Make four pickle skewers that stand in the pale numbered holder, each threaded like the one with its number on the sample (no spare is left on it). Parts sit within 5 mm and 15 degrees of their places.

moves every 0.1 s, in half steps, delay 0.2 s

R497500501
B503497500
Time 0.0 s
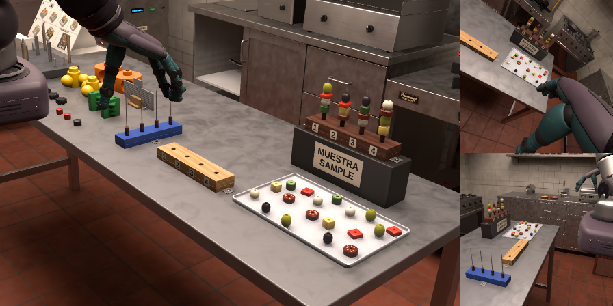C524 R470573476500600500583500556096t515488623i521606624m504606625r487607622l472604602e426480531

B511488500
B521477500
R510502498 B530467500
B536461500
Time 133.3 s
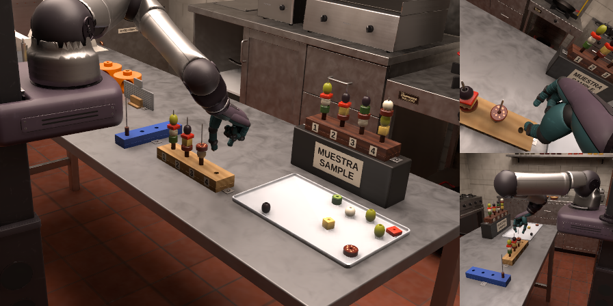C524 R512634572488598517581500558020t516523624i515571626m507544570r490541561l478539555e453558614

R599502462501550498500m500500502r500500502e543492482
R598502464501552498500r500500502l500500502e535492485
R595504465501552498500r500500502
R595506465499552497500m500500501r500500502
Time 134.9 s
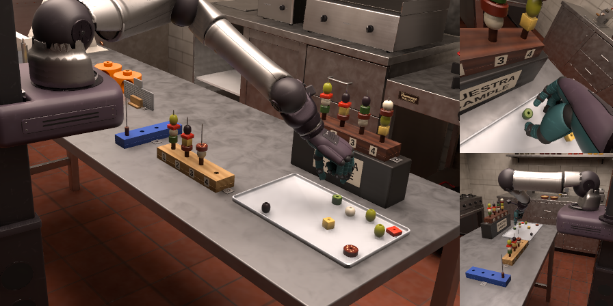C524 R574644550507598520594500467020t515523624i515571626m507544574r490541566l478539559e482557598

R505510498
R501504498500500500500
R498502499
hold
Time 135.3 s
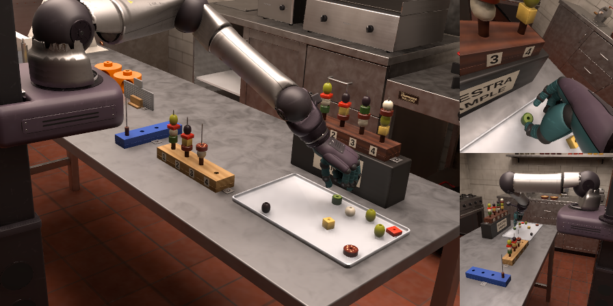C524 R576647550507598519594500466020t515523624i515571626m507544574r490541566l478539559e484560597

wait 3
R498498499
hold
hold
R498508499
R499518497
R499528497
R499532497
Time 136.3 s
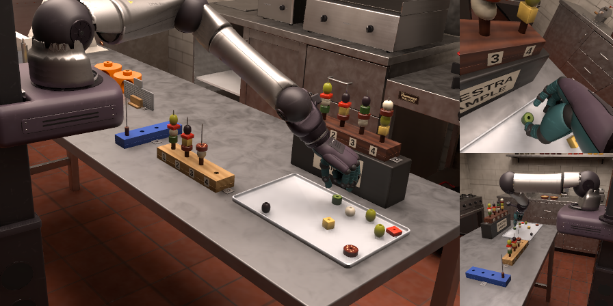C524 R576648550507598519594500466020t515523624i515571626m507544574r490541566l478539559e484560597

R499532497
R499528497t500505500i500494500
R499520497
R498512499t500505500i500494500
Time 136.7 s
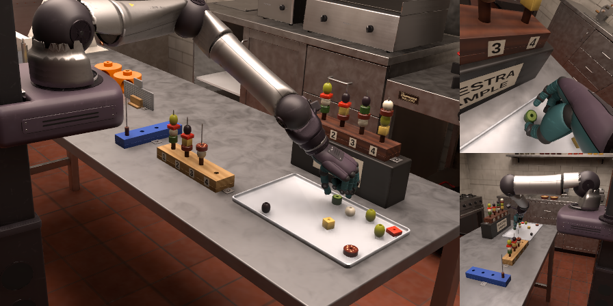C524 R576653550507598519594500466019t515523624i515571626m507544574r490541566l478539559e484564596

R498508499t500505500i500494500
Rt500504500i500494500
Rt499500500i500497500
Rt500504499i501494498
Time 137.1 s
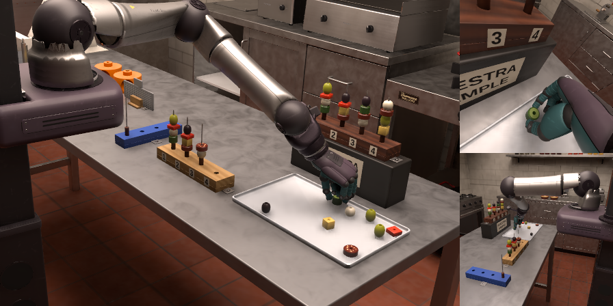C524 R576655550507598519594500466010t515529625i515564626m507544574r490541566l478539559e484565596

Rt501509497i502490496m500500497r500500497l501500498
R498498499i501491497
R498490499t501510498i501491498m500500497r500500497l501501497
R496476498i501491498m500500497r500500497
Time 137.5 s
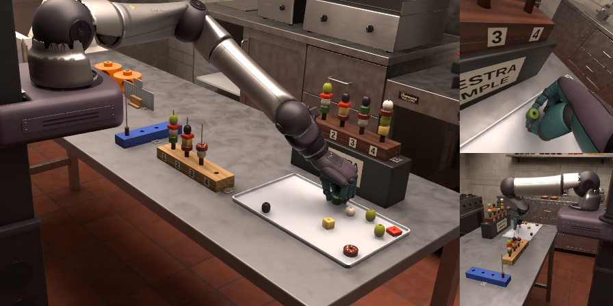C524 R576655550507598519594500466009t515529624i516562625m507544572r490541564l479539558e484565596

R494454499m500500497l500500498e491472509
R485438504m500500497r500500497l500500498e484462515
R464428512500496500500
R437432522500490500500m500500497r500501497l500501498
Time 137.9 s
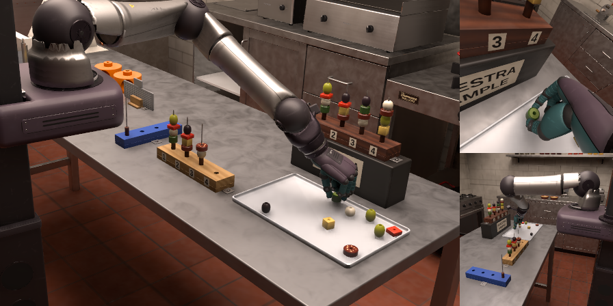C524 R575651550507598519594500466008t515530625i516562626m507544569r490541561l479540555e483561597

R413438533500478500500
R398444539502468501500m500500497r500501497l500501498
R396450540502460501500
R399456537502454501500m500501498r500501498l500501498
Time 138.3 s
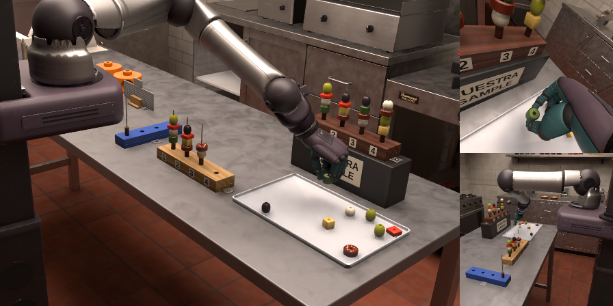C524 R565641554506598520596500473008t515530625i516562626m507544565r490541558l478541553e474555604

R402460536500452500500
R405462535500450500500e452490524
R405464535502450501500e455492521
R405466535502450501500
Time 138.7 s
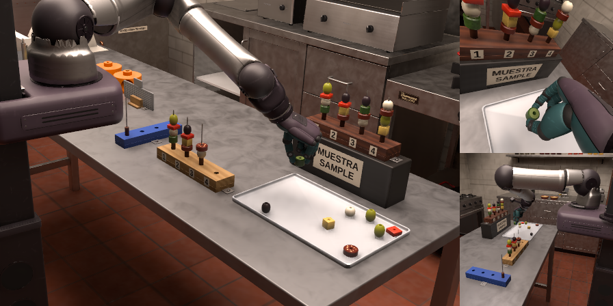C524 R549634560501598520600500497009t515530625i516562626m507545563r490542556l478542551e465552609

R405466535502450501500
R404466537502452501500
R405466535501452503500
R404468537501450503500e453490516
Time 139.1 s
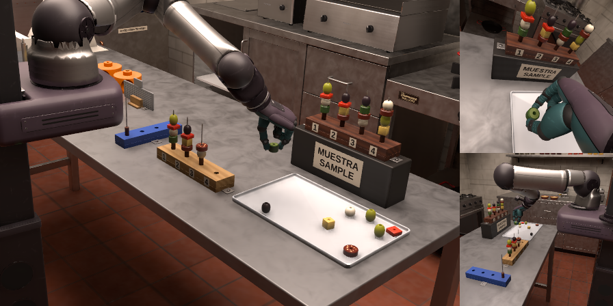C524 R534628566496598520597499523009t515530625i516562626m507545563r490542556l478542551e458550612

R401468538502450501500
R396468540502452501500
R391470540502458501500
R391474540499466502500e410478514
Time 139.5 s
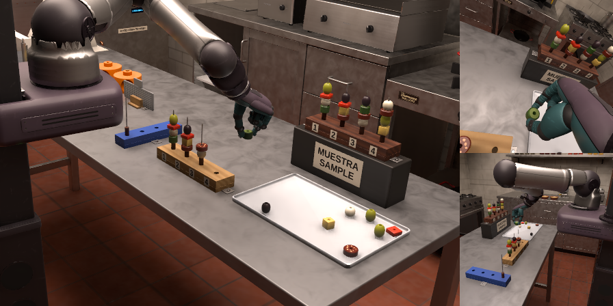C524 R518623573491598518588500548009t515530625i516562626m507545563r490542556l478542551e449548614

R402480536499476502500e406482512
R415488532e412484506
R437496522e431488501
R457500513e450494499
